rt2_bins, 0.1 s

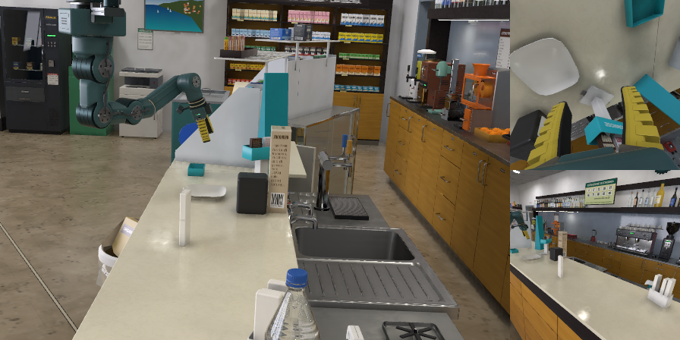R -145 500 215, 2 36 -93, -82 54 19, 75. Base. Camera 2037 -567 679, -84 49 -24, 50 87 5

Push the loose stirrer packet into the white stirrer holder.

0 124 123 127 129 130 123 43 128 128 128
